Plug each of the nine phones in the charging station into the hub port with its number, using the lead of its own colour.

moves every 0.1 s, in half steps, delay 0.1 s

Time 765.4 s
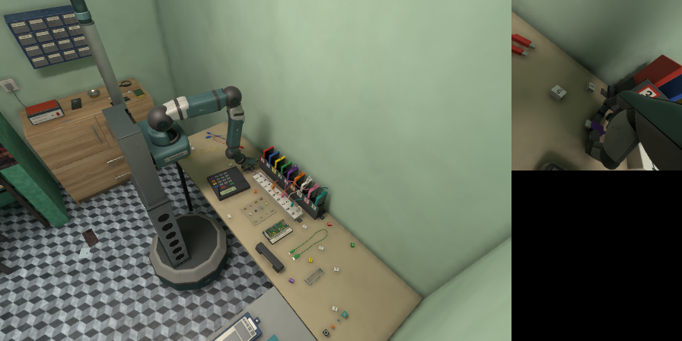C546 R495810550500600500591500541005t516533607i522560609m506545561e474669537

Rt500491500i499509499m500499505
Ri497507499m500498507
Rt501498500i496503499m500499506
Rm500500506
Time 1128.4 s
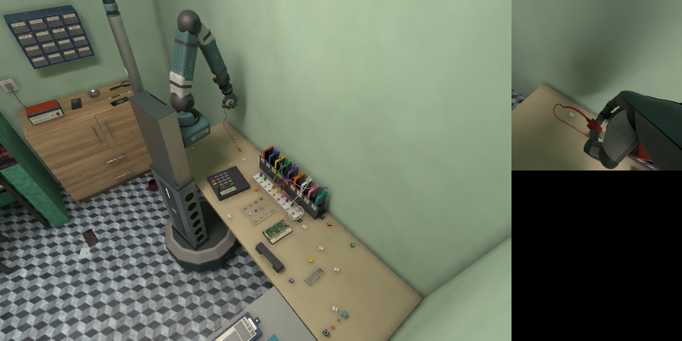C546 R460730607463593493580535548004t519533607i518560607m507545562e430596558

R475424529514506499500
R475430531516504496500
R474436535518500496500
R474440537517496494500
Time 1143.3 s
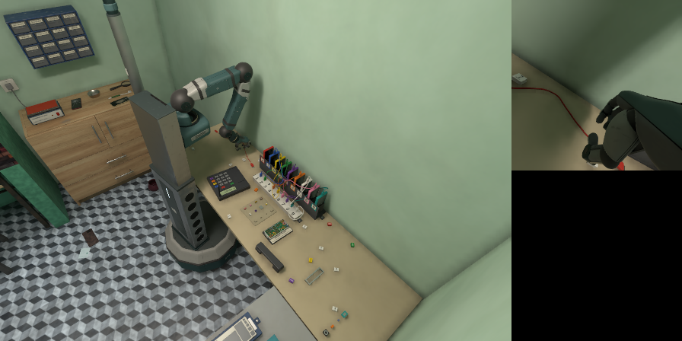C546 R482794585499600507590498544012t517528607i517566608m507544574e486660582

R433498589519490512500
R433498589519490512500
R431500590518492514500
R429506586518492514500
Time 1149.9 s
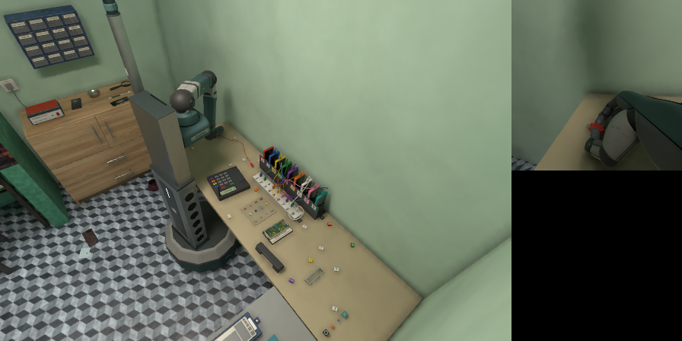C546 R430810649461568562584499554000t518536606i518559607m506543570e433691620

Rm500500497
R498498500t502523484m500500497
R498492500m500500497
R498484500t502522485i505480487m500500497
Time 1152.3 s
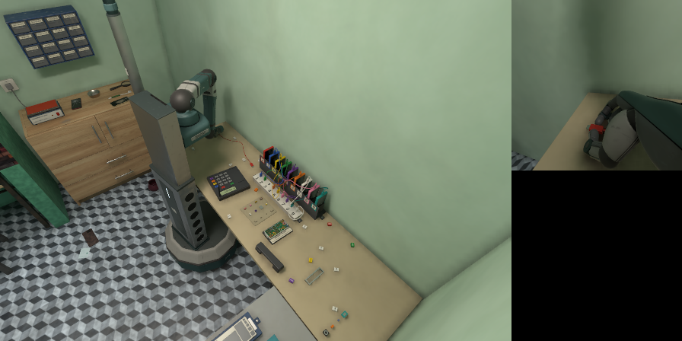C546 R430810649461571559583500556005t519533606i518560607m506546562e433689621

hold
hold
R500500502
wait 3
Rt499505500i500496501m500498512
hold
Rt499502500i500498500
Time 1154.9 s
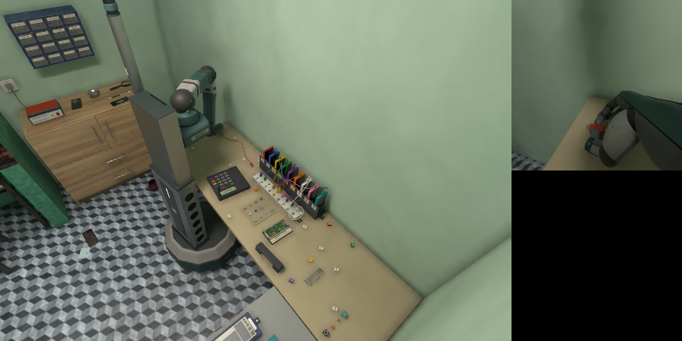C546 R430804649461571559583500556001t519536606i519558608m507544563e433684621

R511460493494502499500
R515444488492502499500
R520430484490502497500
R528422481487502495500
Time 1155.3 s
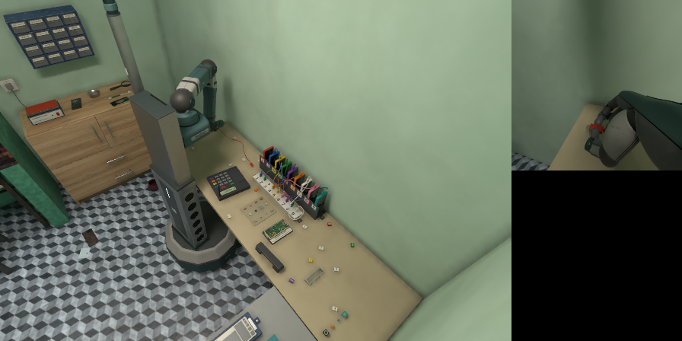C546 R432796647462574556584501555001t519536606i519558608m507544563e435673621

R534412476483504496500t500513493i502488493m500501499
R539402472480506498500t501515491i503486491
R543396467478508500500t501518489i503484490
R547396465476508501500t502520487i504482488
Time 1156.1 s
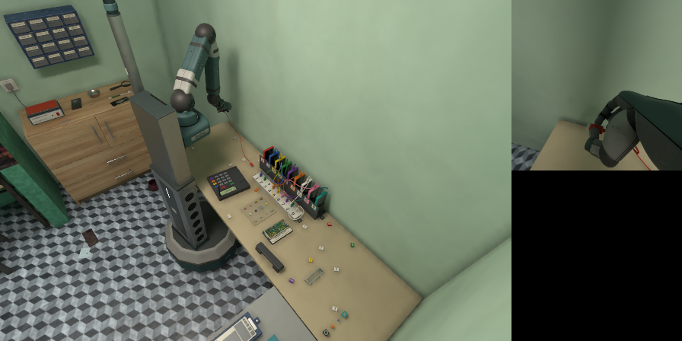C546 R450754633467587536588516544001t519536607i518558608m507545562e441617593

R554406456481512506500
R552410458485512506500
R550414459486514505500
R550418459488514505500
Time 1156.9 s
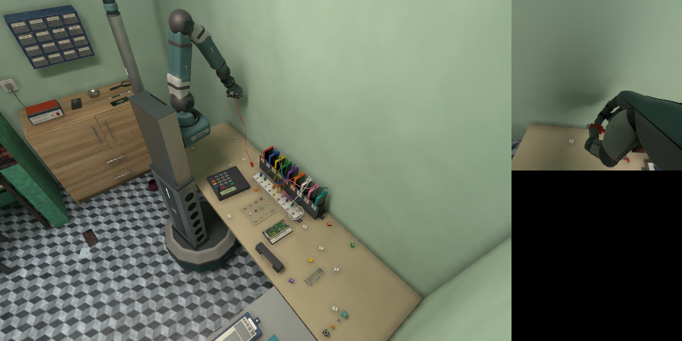C546 R469717614467591525593528522001t519536607i518559608m507545562e424593550

R520442482501502494500t502522484i505479485
R513448491503500494500t501520486i504481487
R502454498505498493500t500516489i503484490m500500499
R496460504505496493500t500512492i503488493
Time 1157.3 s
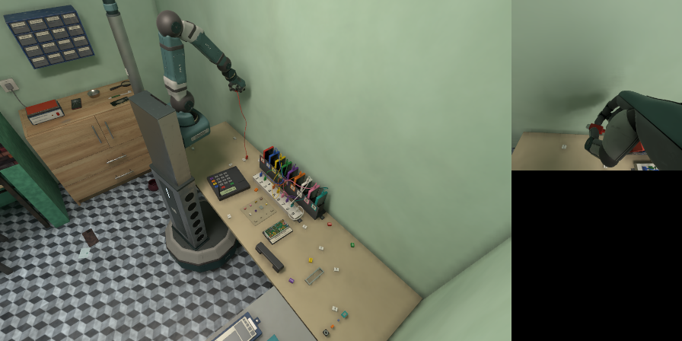C546 R474705611471592528595524520001t519536607i518559608m507545562e416592540

R493468507504496496500t500511493i502489493
R493474507502498498500
R493480509502498500500
R491488509502498500500
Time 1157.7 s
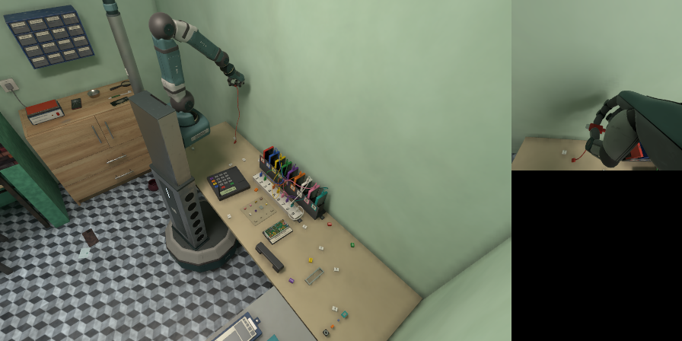C546 R472697612473592530595520523001t518536606i519559608m507545562e410592535

R492494505
R496498502502500500500
hold
hold
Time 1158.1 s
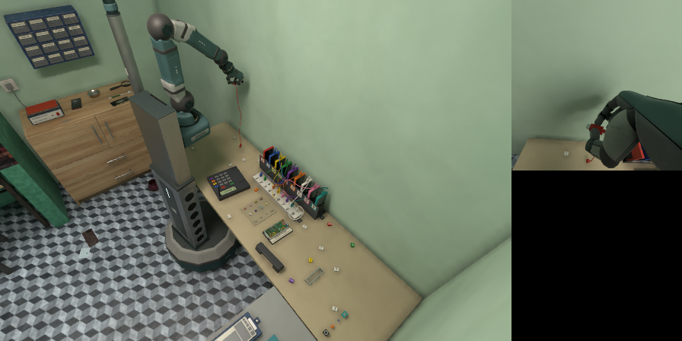C546 R471695613473591531595519524001t518536606i518559608m507545562e409592533

hold
hold
R504506496498502502500
R507512491498504504500
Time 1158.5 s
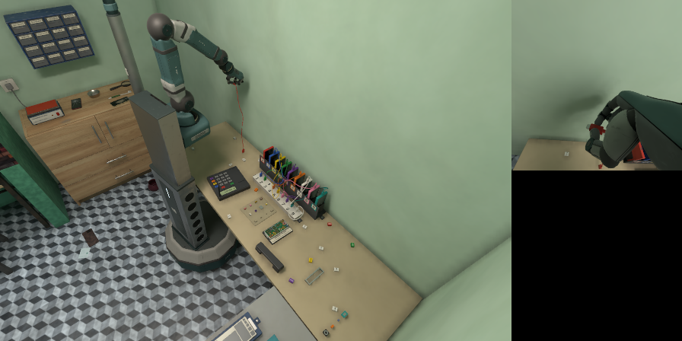C546 R471695613474591531595519524001t518536606i518559608m507545562e409592533

R513518487496506504500
R516522480496508504500
R523528473494510505500
R528534465492508505500
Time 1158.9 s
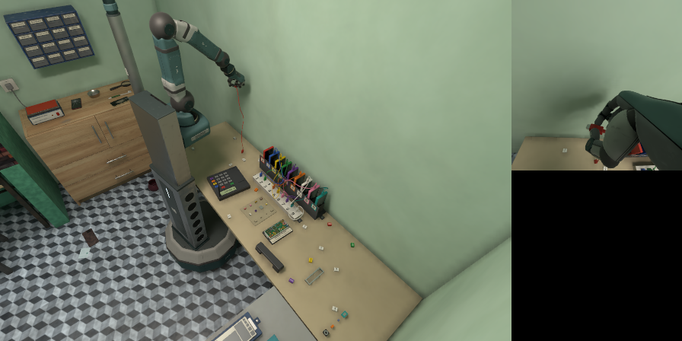C546 R473699610472591530595523519001t518536606i518559608m507545562e411592536

R534544456490506503500
R537550450488504501500t502513493i503488493m500500501
R539552446488502501500t502515491i503486491
R540556441488500499500t502517490i502483489
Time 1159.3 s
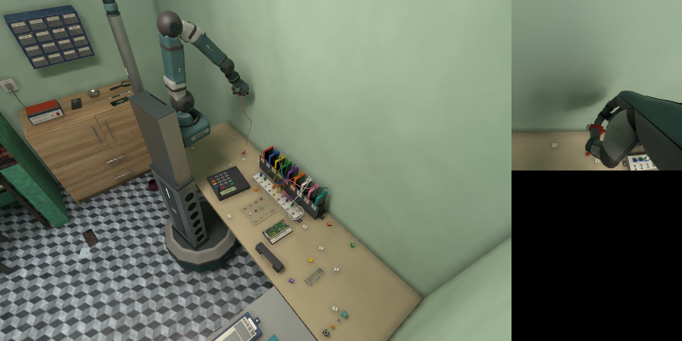C546 R480710600471593524596527512000t518536606i521558608m507545562e420592543

R541560433486494497500t502519488i500482487
R541562427483488496500t503521486i503479485
R538564426483484494500t504523484i504478483
R538564426483480492500
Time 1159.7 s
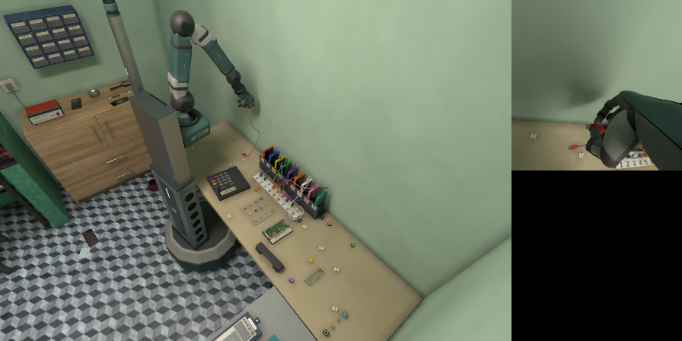C546 R488723586471595512595527515001t517536606i519559608m507545562e433595548

R536566424481474490500
R534564422481470488500
R532562424478468486500
R529558429478466484500
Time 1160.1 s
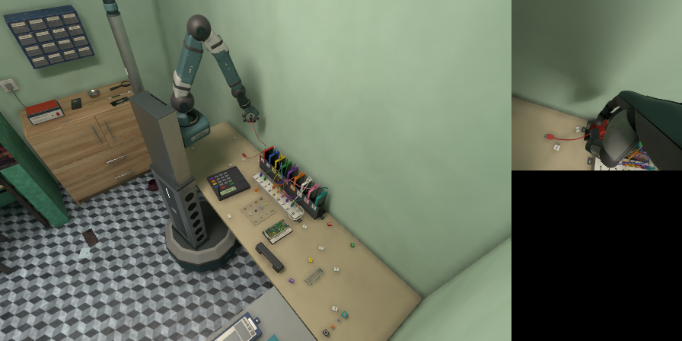C546 R496738570478597493593523530001t518536607i518559608m507545562e449600550

R527554433480466480500
R526552439480468478500
R524548443480470480500
R521542450480472480500
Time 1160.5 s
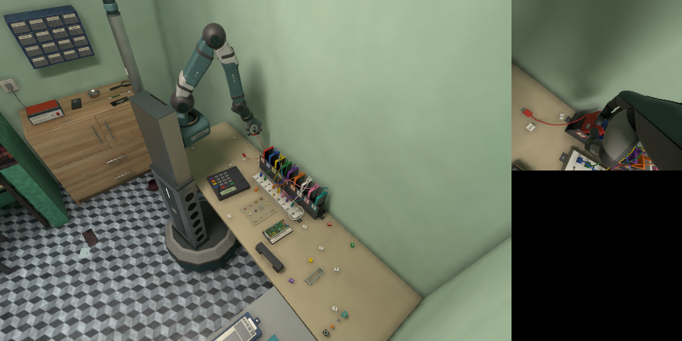C546 R501748557493597477586517547001t519536607i518559608m507545562e460606548

R520536460482476478500
R519530466486482479500t502522484i505479484
R515524472488486481500t501519488i504482488
R512520479488488485500t500515491i503486491m500500499
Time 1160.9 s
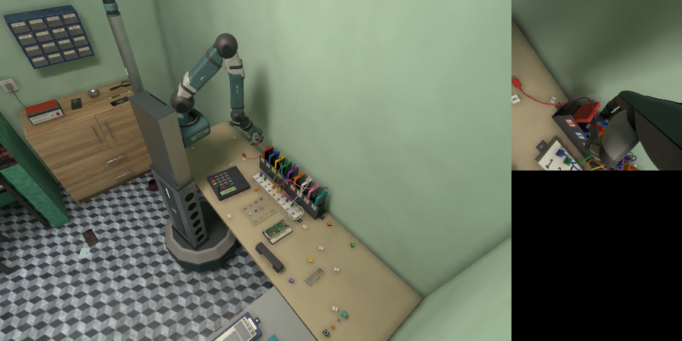C546 R506756548513592464579512560001t519536607i518558608m507545562e472615546

R510516485493492489500t500511493i502489493
R507510491495496490500
R505506493497498492500
R504504496498498496500
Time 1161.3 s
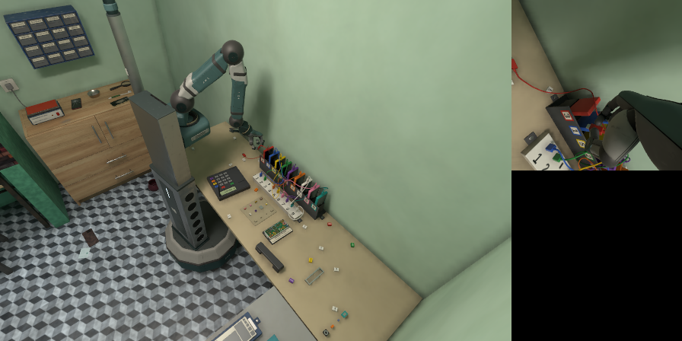C546 R509760544524588460576509564001t519536607i518558608m507545562e478620545

hold
R500500500500500498500
hold
R500500500
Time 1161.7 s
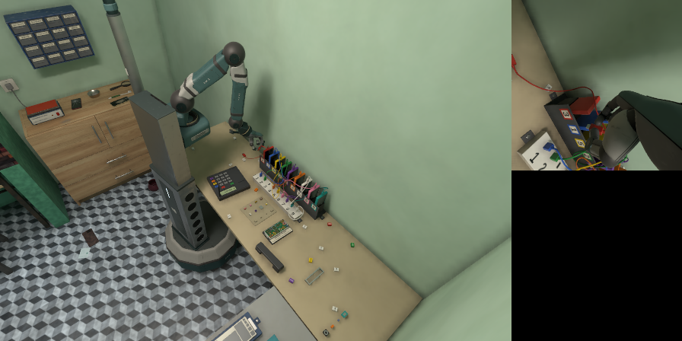C546 R510760544526587459576508565001t519536606i518558608m507545562e479622544

hold
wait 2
R488502481499506510500
R478504462498512520500
R475508452498514518500
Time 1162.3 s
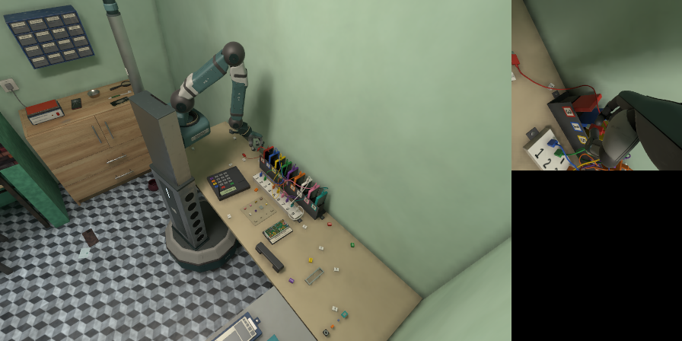C546 R508761541520588458577512562001t519536606i518558608m507545562e478621543

R479516452499514514500
R485522453501514506500
R492524459500512496500
R503524476500506480500
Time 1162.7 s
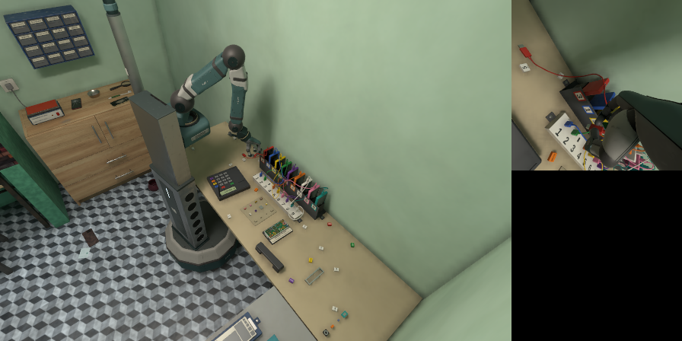C546 R503764531509589456582518554001t519536606i518558608m507545562e479622537

R516520496499500470500
R522510516499494474500t500512493i503488492m500500501
R523500530500490482500t500515491i503485490
R522492536499490490500t500511494i502489493
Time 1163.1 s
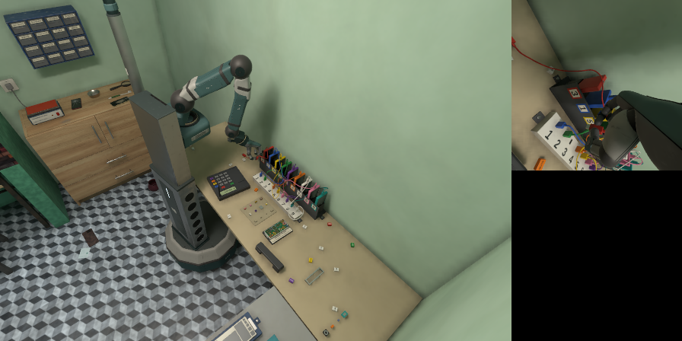C546 R508767533527586456583503555000t518536606i522558608m507545562e487632537

R520490536499488494500
R516486535500490496500
R512484533502490498500
R509484529500492500500
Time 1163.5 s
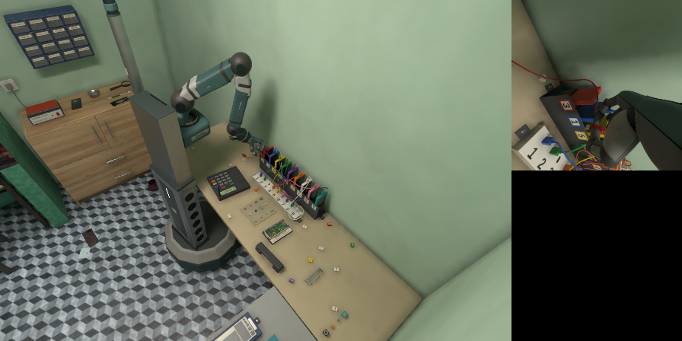C546 R512765539532585458579500561000t517536606i522558608m507545562e486631541

R506484523500494500500
R504490516500496500500
R503494510
Rt503511494
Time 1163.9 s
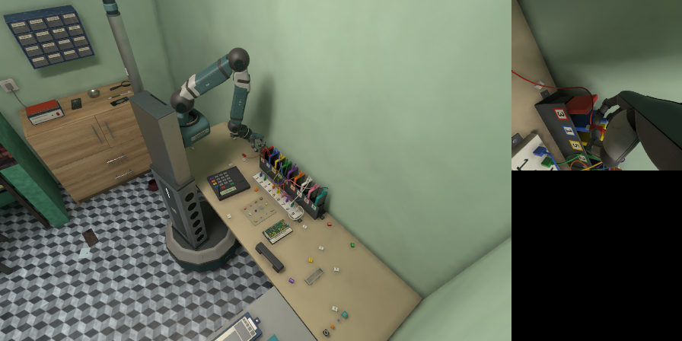C546 R513762544534585459577500564000t517536606i522558608m507545562e483628544

R500500502500500500500
hold
hold
hold
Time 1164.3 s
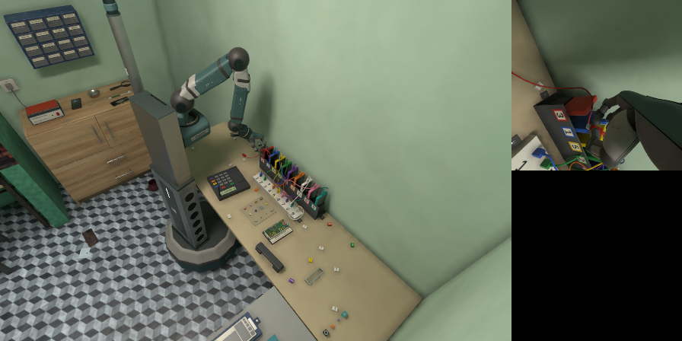C546 R513762544534585460576500565000t518536606i522558608m507545562e483627545

hold
hold
hold
hold
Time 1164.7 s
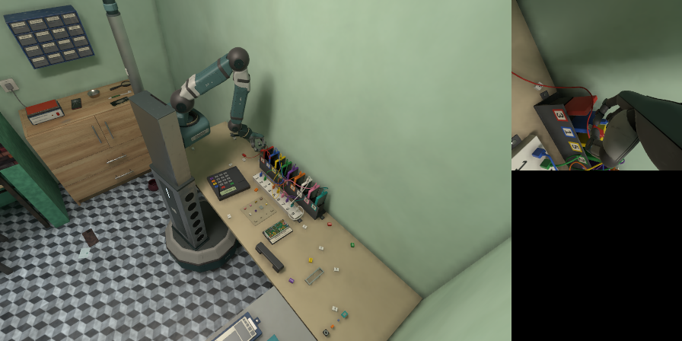C546 R513762544534585460576500565000t518536606i522558608m507545562e483627545

hold
Rt503511494
hold
hold
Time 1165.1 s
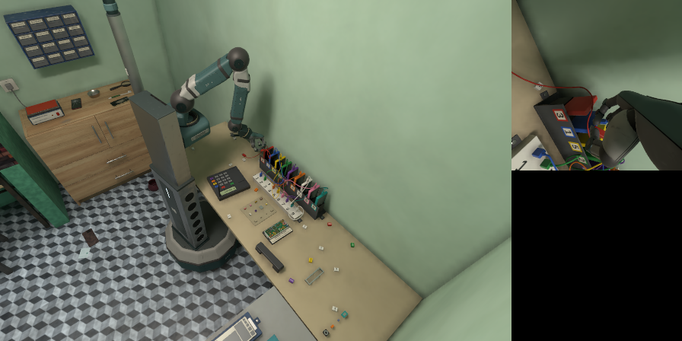C546 R513762544534585460576500565000t519536606i522558608m507545562e483627545

hold
hold
Rt502508496i499492495
Rt500502499i499498499
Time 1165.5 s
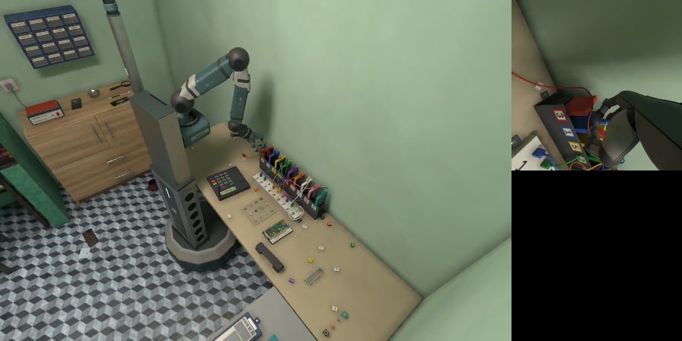C546 R513762544534585460576500565001t519536607i522558608m507545562e483627545

Rt500499500i500501500
Rt500496501i501504500
Rt500495500i501505500
Rt499496500i499504500m500499503
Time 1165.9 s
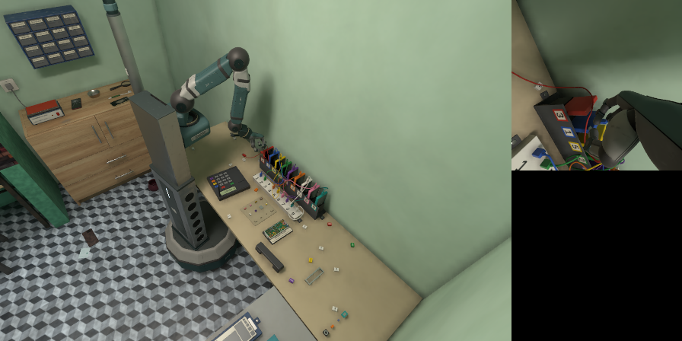C546 R513762544534585460576500565004t519534607i522560608m507545562e483627545

Ri498502500m500499506
Ri497501500
Rt499499500m500500506
R500498498i498500500m500500506
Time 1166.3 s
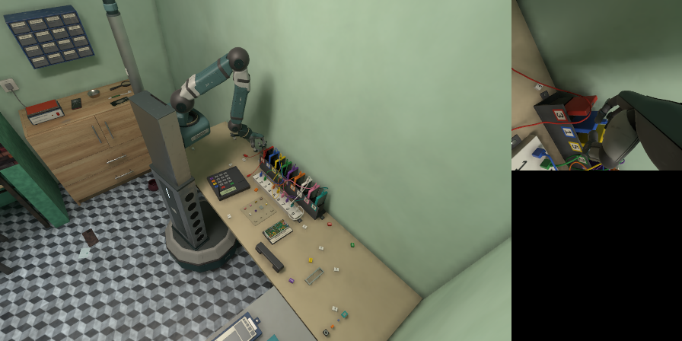C546 R513762544534585460576500565007t519531607i520563608m507544568e483627545

R502498496m500499505
R503498494500502500500i499500500
R505500493
R505500493500502500500
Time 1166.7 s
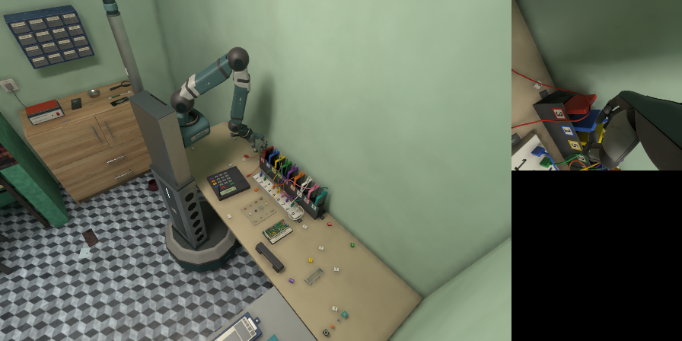C546 R514762543534585459577500564008t518530607i518563608m507543574e483627544

R503500494
hold
R502500500
hold
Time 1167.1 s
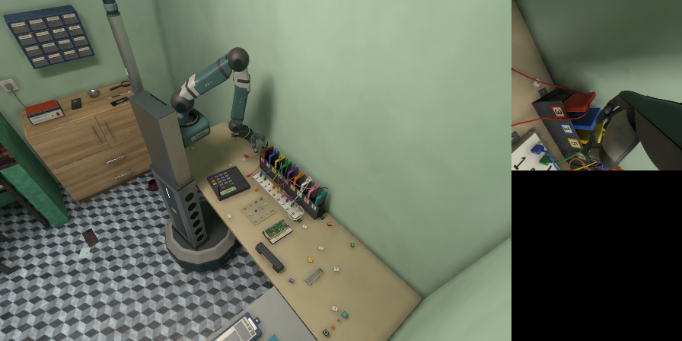C546 R514762542533585459578500563008t518530607i518563608m507543574e483627543

hold
R481500510505504512500t499495500i499505500
R458504522511508525500
R441520536517512530500
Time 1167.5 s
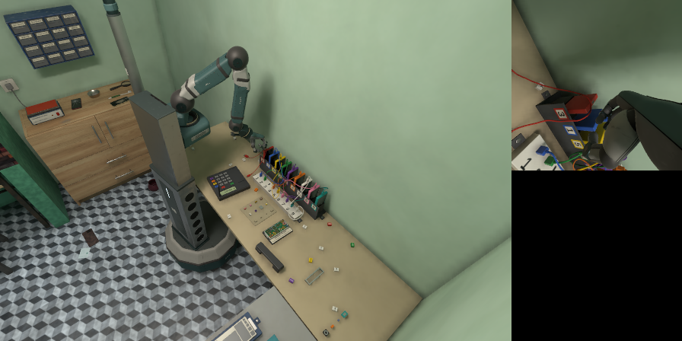C546 R511762544528588461579503562011t518528607i517565608m507543574e482626544

R433540549521514528500
R436562557522514518500
R444578562525512505500
R456586563526512501500
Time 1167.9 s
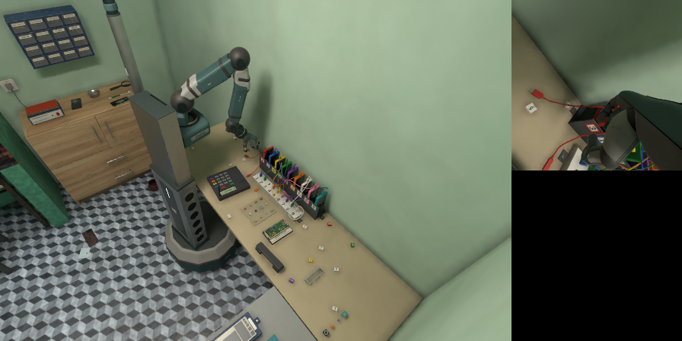C546 R497773555509596474583507555015t517526607i517568608m507543574e484630551

R470588563524512501500
R490586557523512504500
R507578552519512506500
R512558539513510507500
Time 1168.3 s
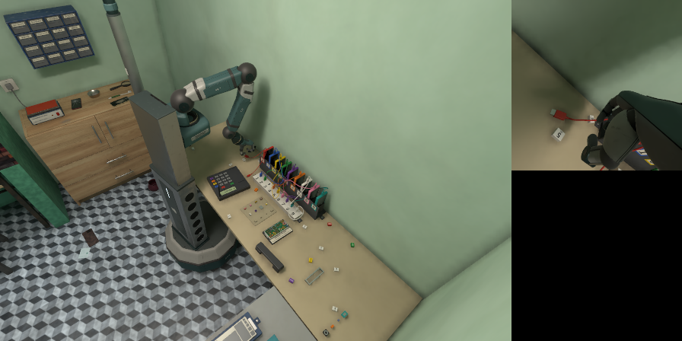C546 R493792568506599490588500547015t517526607i517568608m507543574e492653564

R509538527509506505500
R506520515504504502500
R503510506502502502500
hold
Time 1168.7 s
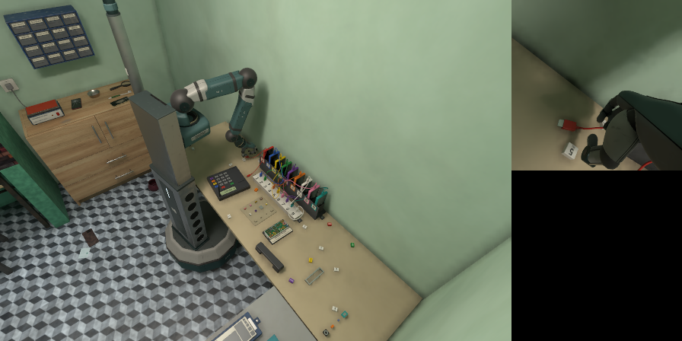C546 R495800573502600495590500543015t517526607i517568608m507543574e492662569

R500500502
hold
hold
hold
R488514515504502502500t500499500i500501500
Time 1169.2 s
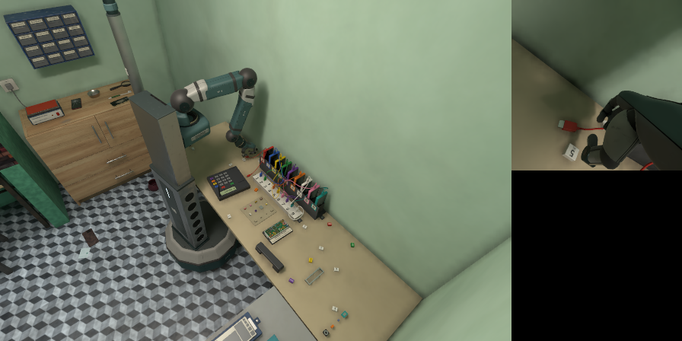C546 R495800573502600495590500543015t517526607i517568608m507543574e492662569

R475530531510502503500
R475538531508502503500
R482536522506500503500
R491530511
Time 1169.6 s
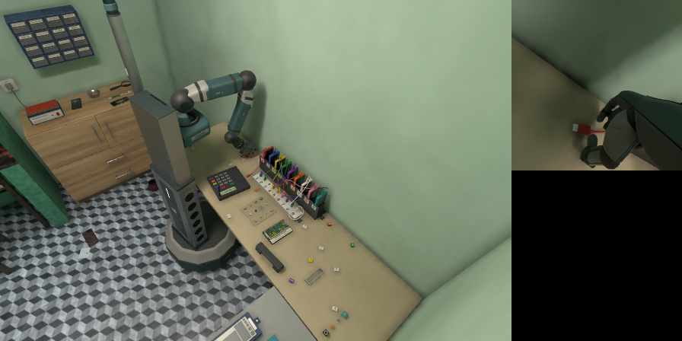C546 R491805578500600500591500542016t517525607i517569608m507543574e491669574

R496524504
R498514500
hold
hold
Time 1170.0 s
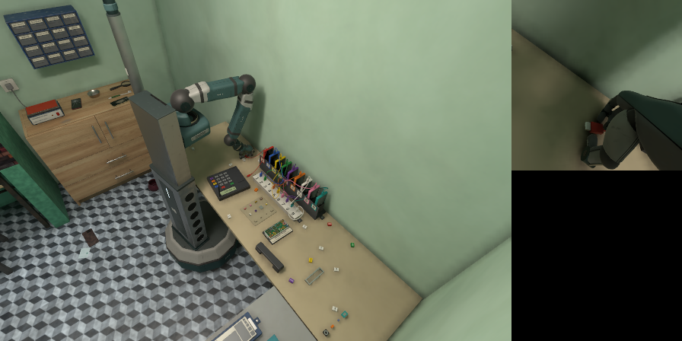C546 R490810580500600502591500542016t517525607i517569607m507543574e491674576

Rt500505500i500495500
hold
hold
Ri500497500
Rt500502500
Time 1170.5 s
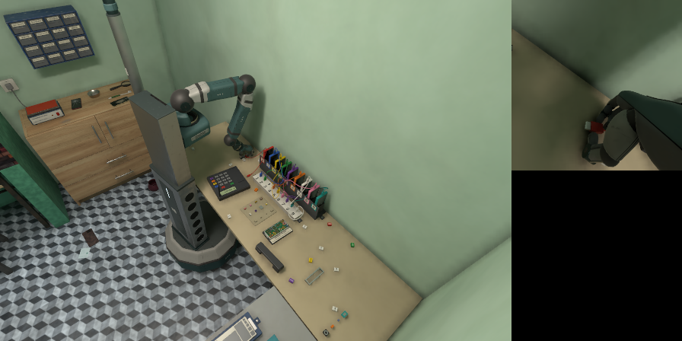C546 R489810580499600501591500542009t517529607i518564607m507543574e491674576

Rt500498500i500499500
Rt501505497i501493497m500500498
Rt501509495i502490495m500500497
Rt501508496i502491496m500500497
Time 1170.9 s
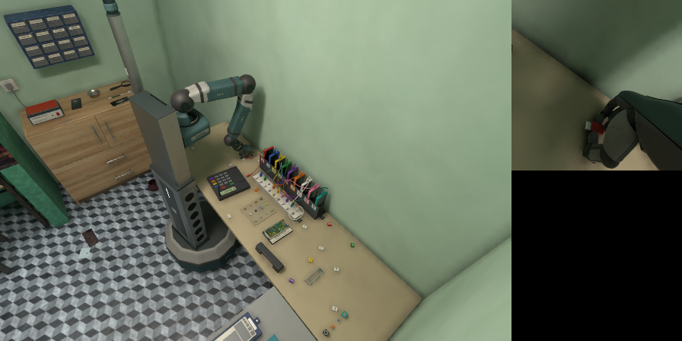C546 R490810580499600501591500542007t517530606i518562607m507543573e491674576

Rt500505498i501494498m500500497
R500500502504506502500t500503499i500496499m500500497
R497500508513518505500t500502500i500497500m500500497
R495500513521526506500t499500500i500498500m500500497
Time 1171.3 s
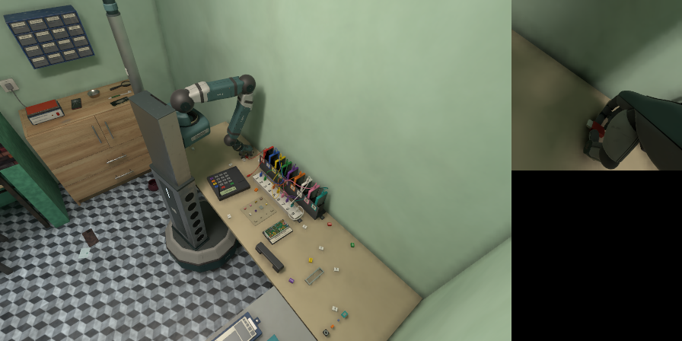C546 R490810580499600503592500540004t518533605i518560607m507543569e491674576

R495502513523528506500t499499500i500499499m500500497
R497502512523528506500i500499499m500501499
R497500514525528505500t500499500m500501501
R497502514526526503500t500499500m500500503
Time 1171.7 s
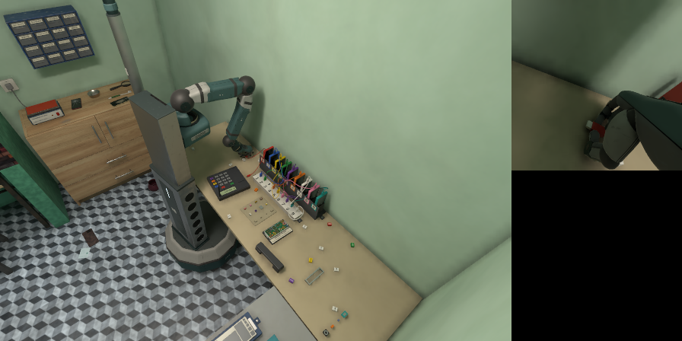C546 R489810583497598520598499521005t517532606i518560607m507544566e490677577

R497502514526526503500i500500501m500500503
R499502514528526503500t500499501m500500503
R499502514530524499500m500500503
R500504516530522497500i500499500
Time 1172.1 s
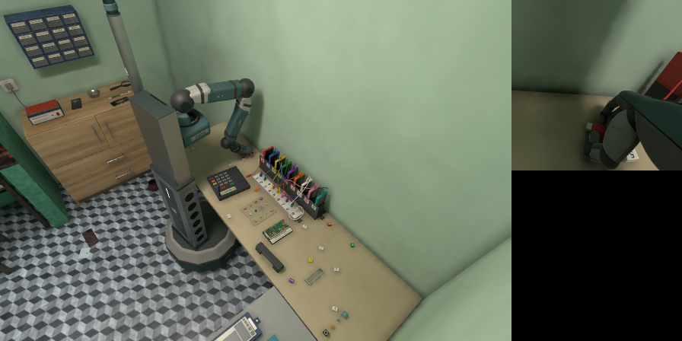C546 R488810588501591542600500498006t517531606i518560608m507544570e489684579

R500504516530520497500
R502504516530518497500
R501504514526514497500m500500501
R501504508518510498500
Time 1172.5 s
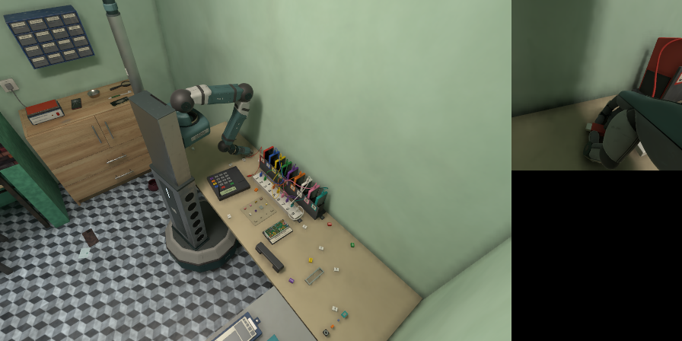C546 R489810591509580559599499485006t517531606i518560608m507544571e487690580

hold
hold
hold
hold
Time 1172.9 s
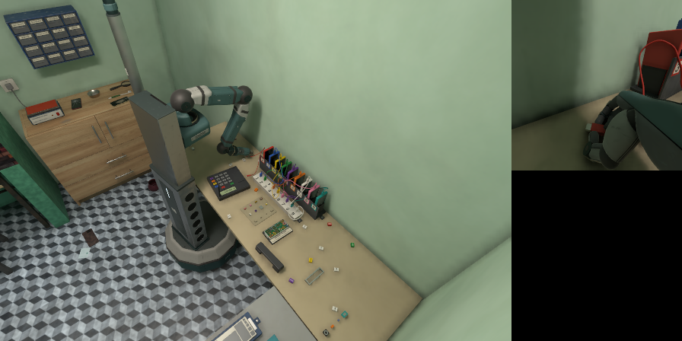C546 R489810592513575565598500481006t517531606i518560608m507543571e487693581

hold
hold
hold
hold
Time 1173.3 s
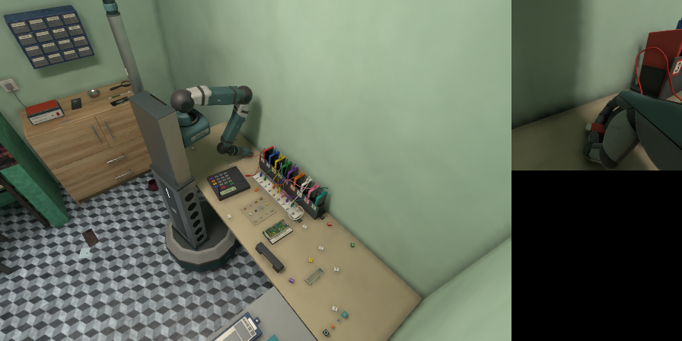C546 R489810592513575565598500481006t517531606i518560608m507543571e487693581

hold
hold
hold
hold
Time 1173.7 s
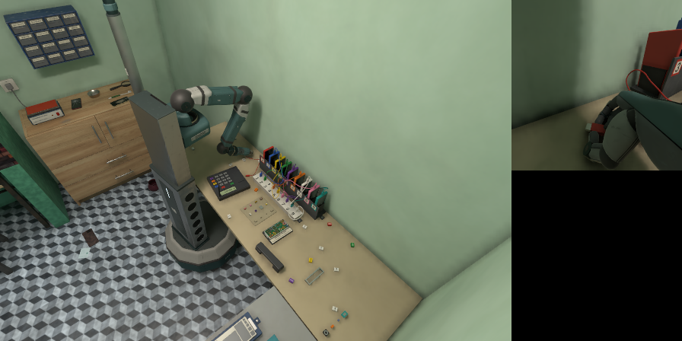C546 R489810592513575565598500481006t517531606i518560608m507543571e487693581

R502500502484490502500
R502500502470480503500
R502500502478484502500t500498500i500502500
R500500500t499497500i500503500
